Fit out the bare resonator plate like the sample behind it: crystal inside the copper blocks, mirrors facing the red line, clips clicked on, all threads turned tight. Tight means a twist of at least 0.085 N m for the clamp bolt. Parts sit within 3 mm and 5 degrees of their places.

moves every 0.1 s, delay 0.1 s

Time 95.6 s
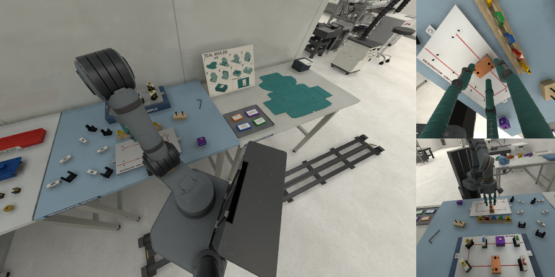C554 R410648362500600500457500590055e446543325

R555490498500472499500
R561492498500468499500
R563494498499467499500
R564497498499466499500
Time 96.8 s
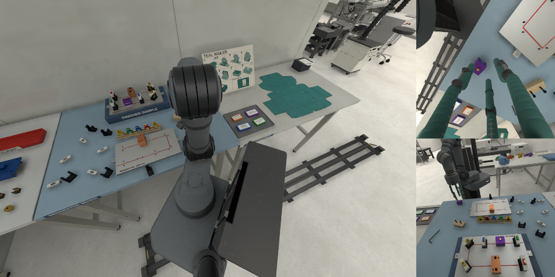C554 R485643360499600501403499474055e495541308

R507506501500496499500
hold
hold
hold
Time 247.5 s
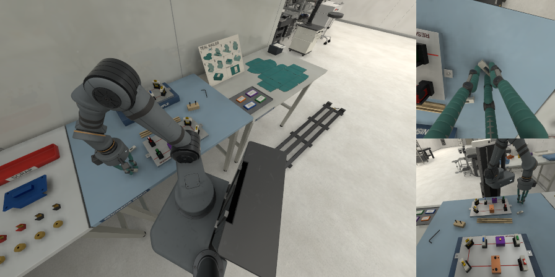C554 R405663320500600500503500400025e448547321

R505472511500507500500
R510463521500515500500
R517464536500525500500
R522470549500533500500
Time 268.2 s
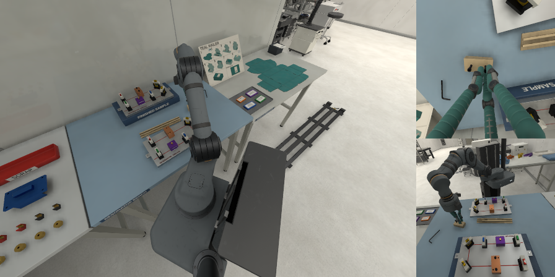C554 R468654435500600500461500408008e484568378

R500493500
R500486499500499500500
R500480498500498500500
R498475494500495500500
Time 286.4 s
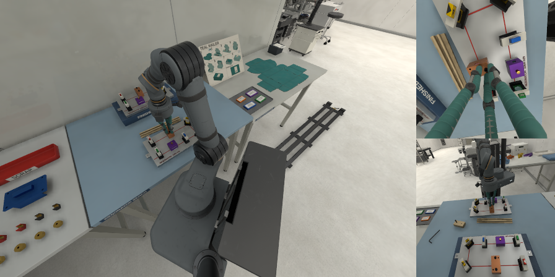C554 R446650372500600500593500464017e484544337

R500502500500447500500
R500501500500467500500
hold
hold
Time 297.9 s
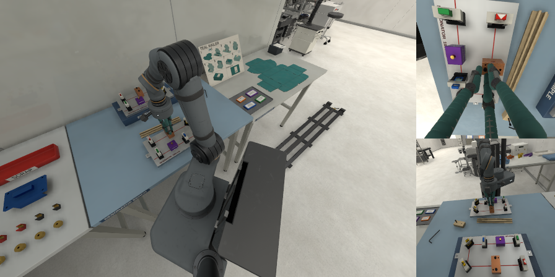C554 R446650372500600500400500498017e483543337

R500500500500443500500e504503501
R500500500500443500500
R501500500500442500500
R499500500500442500500
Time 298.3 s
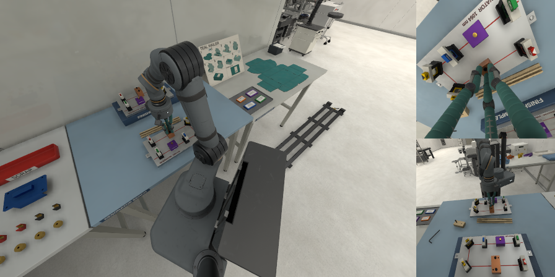C554 R446650372500600500438500422017e484544337

R499500500500443500500
R500500500501443500500
R501500500501443500500
R500500500500443499500
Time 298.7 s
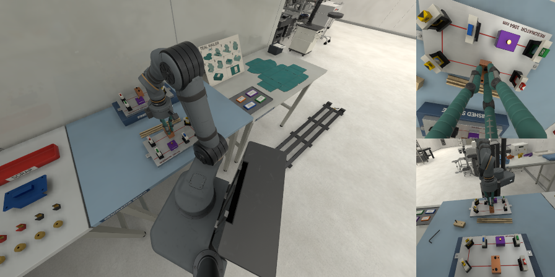C554 R446650372500600500521500402017e484544337

R500500500500443499500
R500500500501442500500
R500500500501442500500
R500500500500443500500
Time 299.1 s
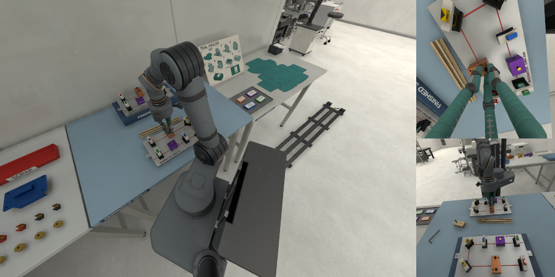C554 R446650372500600500589500455017e484544337

R500502500500447499500
R500502501500468500500
R500500500500489500500
hold
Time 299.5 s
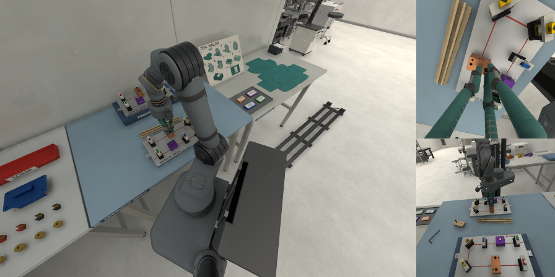C554 R446650372500600500597500525017e484544338

hold
R500500500500525500483e502502500
R500500500500549500500
R500500500500557500500
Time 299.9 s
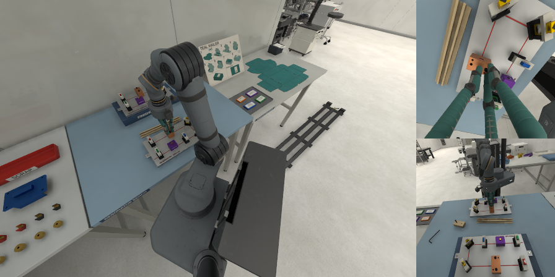C554 R446650372500600500599500511016e484545338

R499501500500558500500
R499501501500557501500
R499501501500557501500
R499500501499557500500
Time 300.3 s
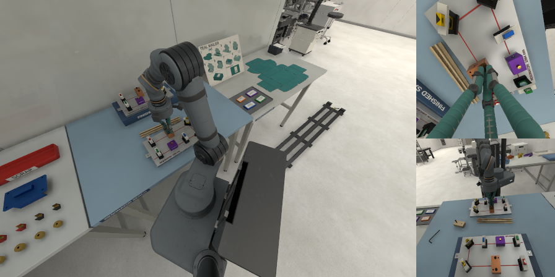C554 R446650372500600500572500431008e484544337

R499500501499557500500e501501501
R499501501500557501500
R499501501501557501500
R499501501500557500500
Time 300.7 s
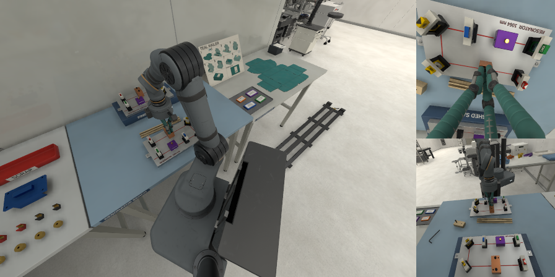C554 R446650372500600500492500400007e483544338

R499501501499557500500
R499501501500557501500
R499501501500558501500
R499501501500558501500e502502501
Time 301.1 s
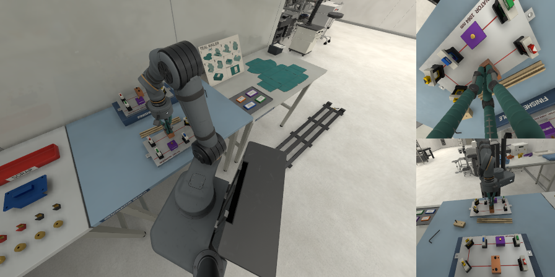C554 R446650372500600500418500442007e483544338

R499501501500557500500
R500501501500557501500
R499501501500557501500
R499501501500557500500
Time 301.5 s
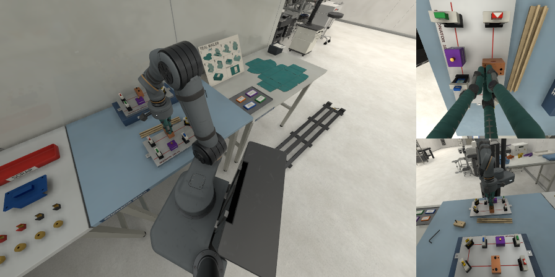C554 R446650372500600500404500527007e483544338

R499501501500557500500
R499501501500557500500
R499501501500558500500
R500500500500490500500
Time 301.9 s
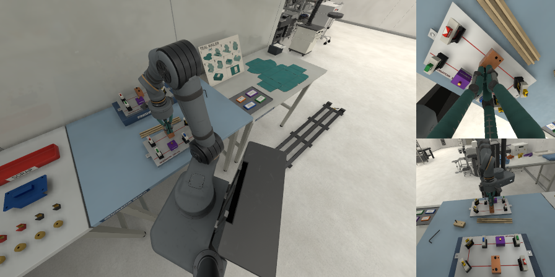C554 R446650372500600500459500591007e482543337

hold
hold
hold
hold
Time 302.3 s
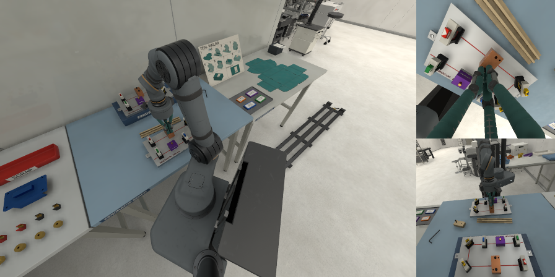C554 R446650372500600500451500587007e482543337

R500500500500511500500
R500500500500521500500
R500500500500525500500
R500500500500524500500
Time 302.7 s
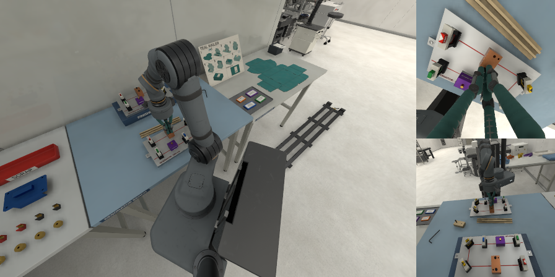C554 R446650372500600500465500594007e482543337

R500500500500518500500
R500500500500492500500
hold
hold
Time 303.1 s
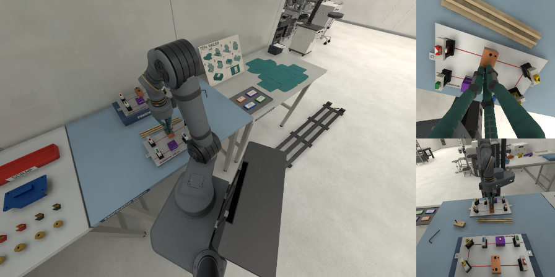C554 R446650372500600500480500598007e482543337

hold
hold
R500500500500500500511
hold
hold
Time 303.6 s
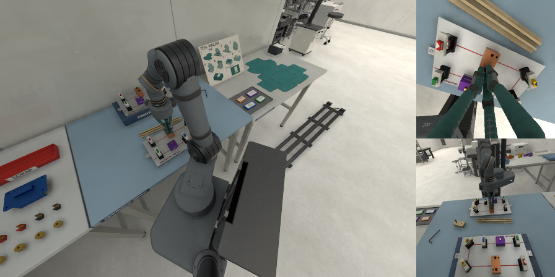C554 R446650372500600500476500597009e482543337

hold
hold
hold
R500498500
R501493502500499500500
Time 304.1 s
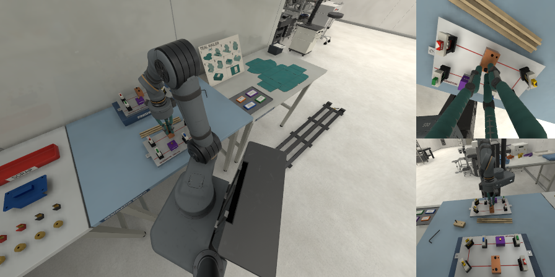C554 R446650372500600500476500597018e482543337

R504489508500493500500
R509487519500483500500
R515488530500472500500
R520490540500464500500
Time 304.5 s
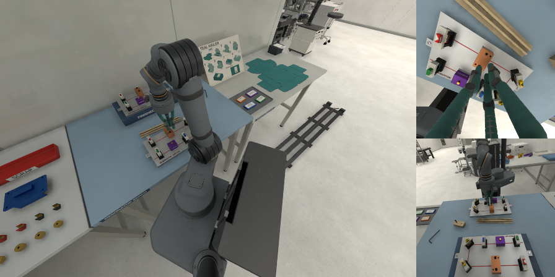C554 R449645378500600500458500591018e484543337

R523492546500459500500
R524494548501456499500
R523496549501455499500
R523497549501455500500
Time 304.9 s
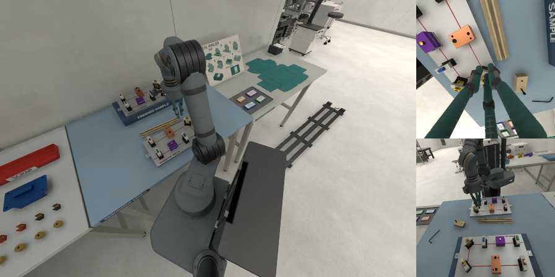C554 R458642398500600499412500548018e486546347

R524499549501456500500
R524500548501456500500
R522502547501456500500
R522504547502457500500
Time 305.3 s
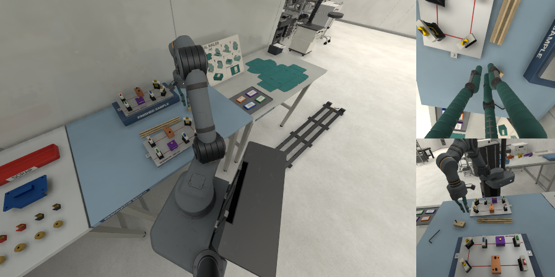C554 R469642419500600499401499483018e487554362

R520506542502462499500
R515507533501470499500
R510507523501479500500
R505507513502488500500
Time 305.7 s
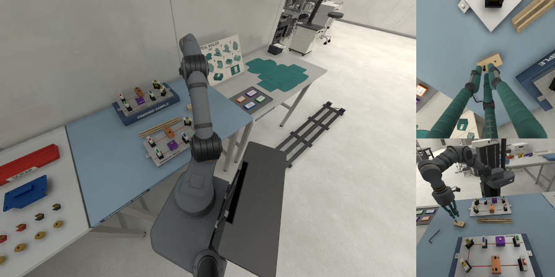C554 R477645436500600499423499436018e488566377

R502505506502495500500
hold
hold
hold
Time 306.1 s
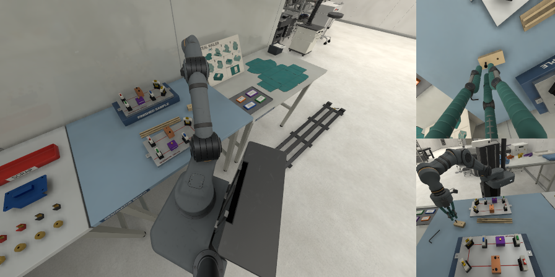C554 R478646438500600500428500431018e489569379

hold
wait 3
R500505500499500499504
R499510499
R499514500
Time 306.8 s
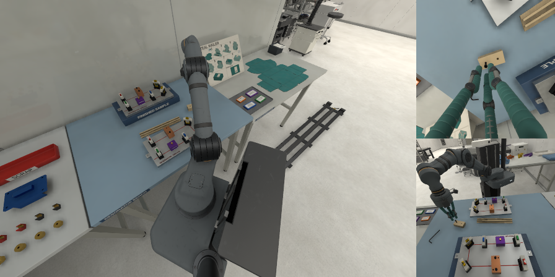C554 R478647438500600500428500431019e488569380

R500515500
R500511500
R499507500
R500503500
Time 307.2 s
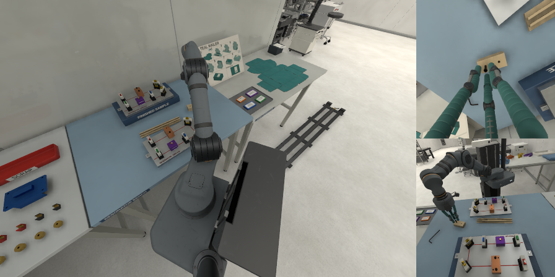C554 R478653438501600499428500431022e488571380

hold
hold
hold
R500500500500500500478
hold
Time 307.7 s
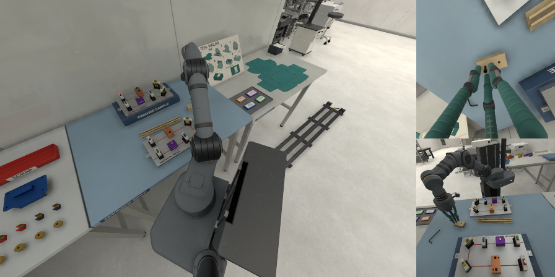C554 R478654438500600500428500431022e489571380

hold
hold
hold
hold
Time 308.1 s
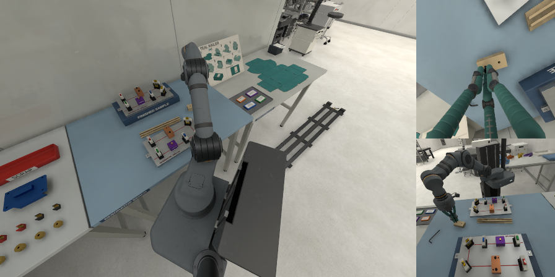C554 R478654438500600500428500431009e489571380

hold
hold
R500499500
R500493500
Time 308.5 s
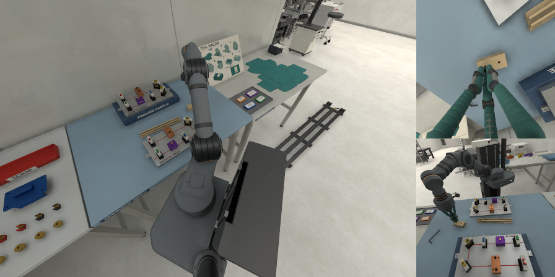C554 R478654438500600500428500431008e489571380

R500486500
R499480498500498500500e501497497
R496476494500494500500
R490474484500482500500
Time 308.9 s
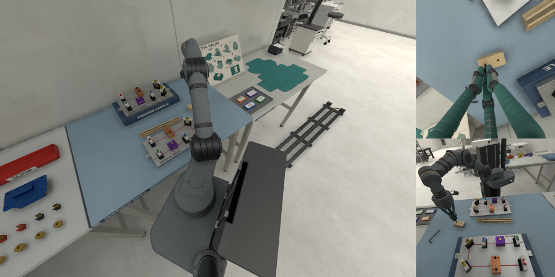C554 R477648438500600500429500430008e489570379

R482476473500469500500
R477480464500460499500
R475485460499455499500
R473490459498452499500
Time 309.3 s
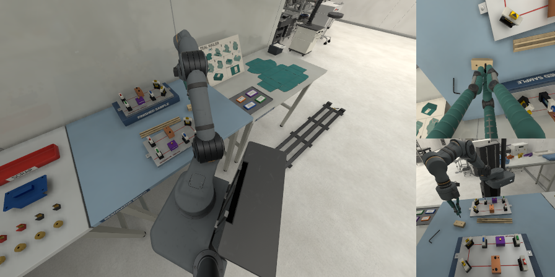C554 R471638427500600501464501407008e487559369

R473494459498452499500
R473495459499453500500
R474496459499453500500e499490474
R474498460499453500500
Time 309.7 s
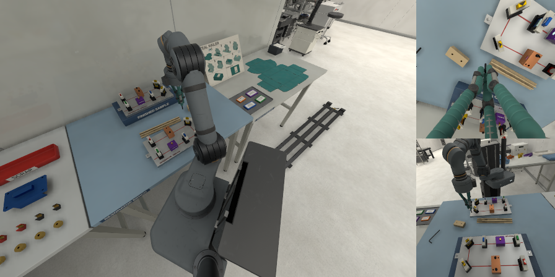C554 R459634409500600501536501407008e485551355

R474499460499453500500
R473500460499453500500
R474502462499455499500
R479503468499462500500
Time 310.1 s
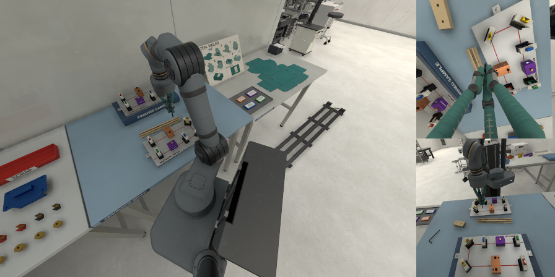C554 R449633394500600501584501446008e484547344

R484503477499471500500
R490504485499482500500
R495504493500491500500
R498502497
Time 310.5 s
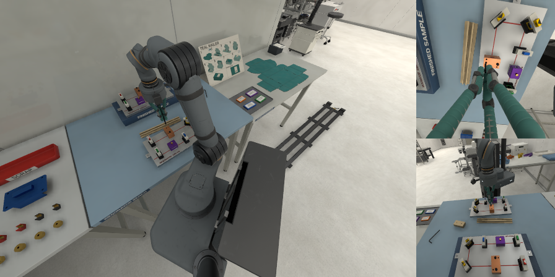C554 R440634380500600501600500499008e482545340

hold
hold
hold
hold
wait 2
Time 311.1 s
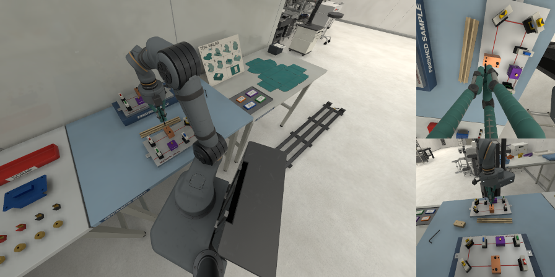C554 R439635379500600501600500501008e482545339

hold
R500501500
R500502501
R500504501
R501505500500500499500
R501505500
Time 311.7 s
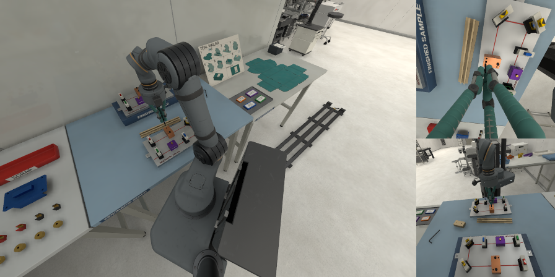C554 R439636380501600501600499501008e482545340

R500505500500500499500
R500505500
R499506500
R500506500
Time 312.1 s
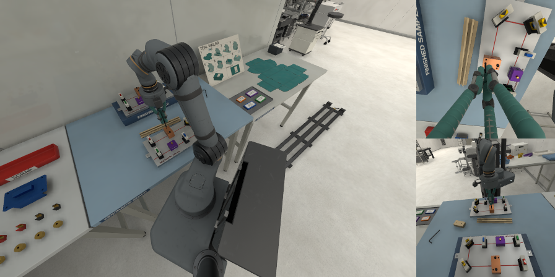C554 R440638380502600501600498501008e481546340

R500505500
R500505500
R500505500
R500505500
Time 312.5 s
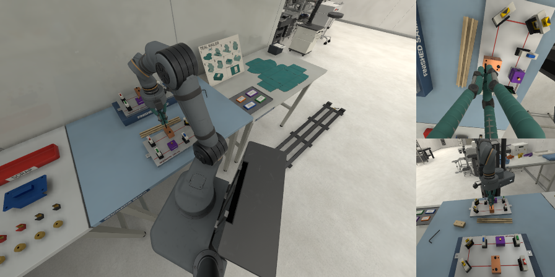C554 R440641380502600500600498501008e480546341

R500505500
R500505500
R500505500
R500505500
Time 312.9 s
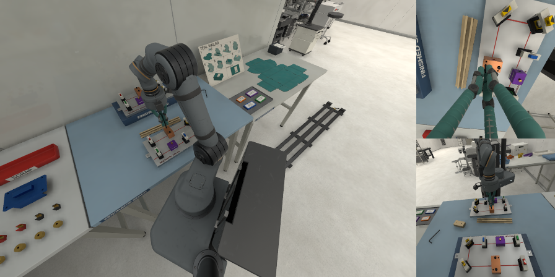C554 R440643380502600501600498501008e480547341

R500506500
R500505500
R500505500
R500505500
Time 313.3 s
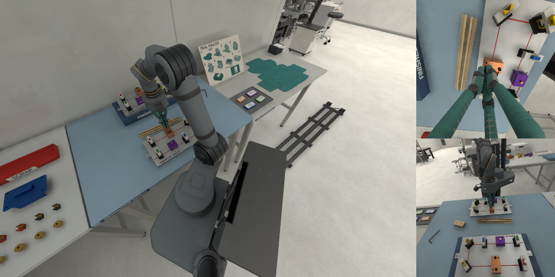C554 R440646380502600501600498501008e479547342

R500505500
R500505500
R500506500
R500506500
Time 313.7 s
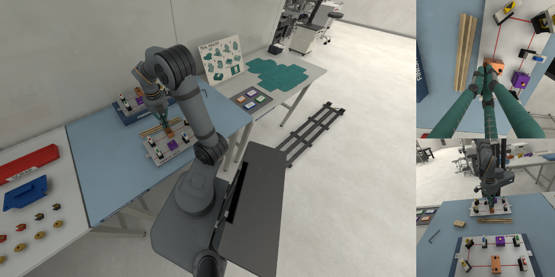C554 R440648380502600501600498501008e479548343

R500505500
R500504500
R500503500
R500502501500500500500
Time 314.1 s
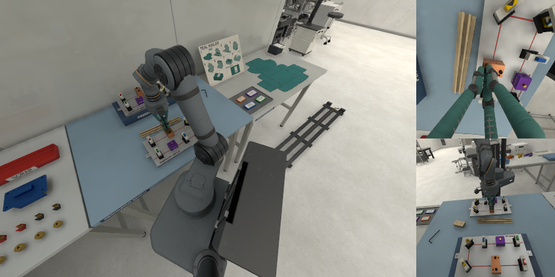C554 R440650380502600501600498501008e478548343

hold
hold
R500500501500523500500e502503501
R500500501501546501500
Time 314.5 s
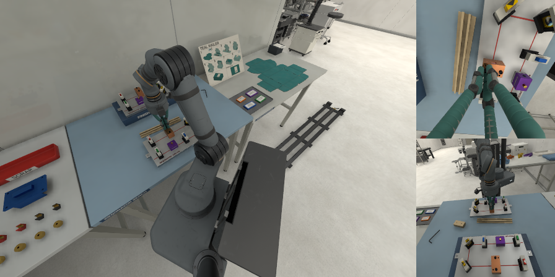C554 R440651380502600500600498496008e478548344

R500500501501554501500
R499500501500555501500
R499500501500555501500
R499500501501555501500
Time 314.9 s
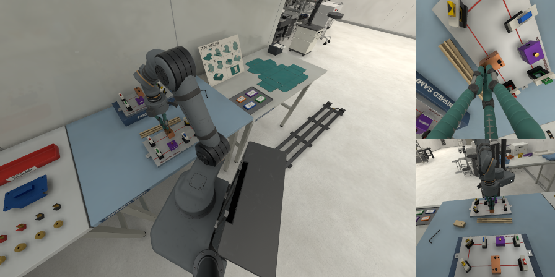C554 R440651379501600500565499424008e478549344

R499500501500555501500
R499500501500554501500e503503500
R499500501500554501500
R499500501501554501500
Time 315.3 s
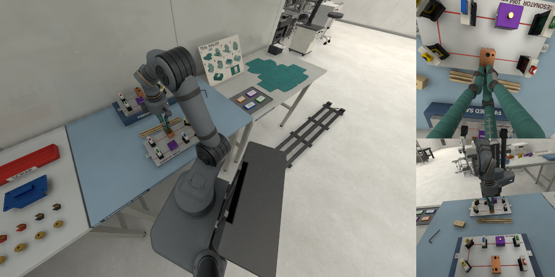C554 R440651379501600500487500401008e479549344

R499500501500554501500
R499500501500554501500
R499500501500555501500
R499500501500554500500
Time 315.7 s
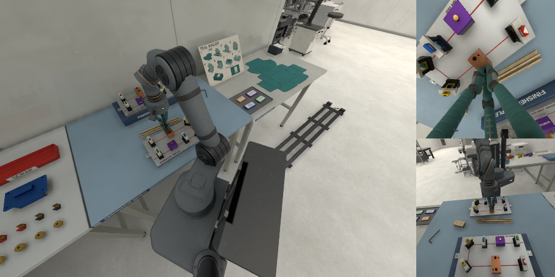C554 R439651379500600500417500443008e479549344

R499500501500554500500
R499500501500555501500
R499500501500554500500e502503500
R499500501500554500500
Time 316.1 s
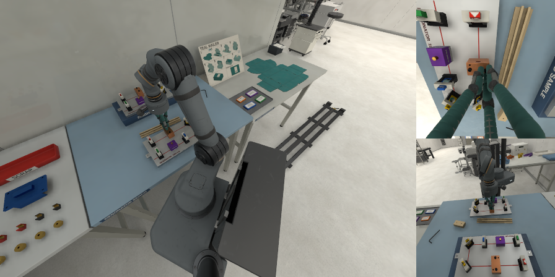C554 R440651380500600499403500524008e478548344

R499500501500554501500
R499500501500555501500
R499500501500555500500
R499501501500554500500
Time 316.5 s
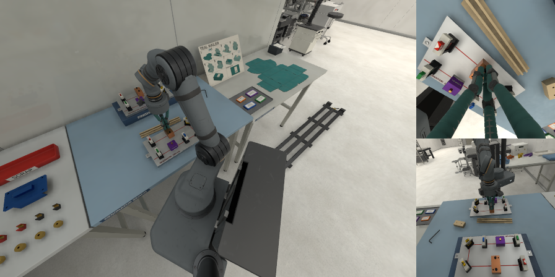C554 R440651380500600499453501588008e479549344

R499501501500554500500
R499501501500554500500
R499501501500554500500
R499501501500551500500e501502500
